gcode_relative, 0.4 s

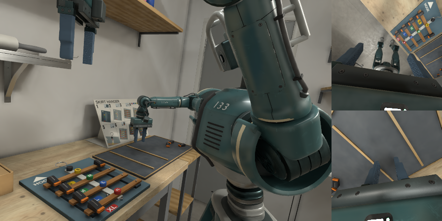R 330 -464 100, 1 0 -100, 88 48 1, 35. L 467 112 454, 0 0 -100, 0 -100 0, 110. Base. Camera 317 542 425, -11 -98 -15, -99 9 13

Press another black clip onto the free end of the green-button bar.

T1 G91 G1 X-72.8 Y-83.4 Z-0.4 A0.0 B-0.1 C-11.6 S35.0
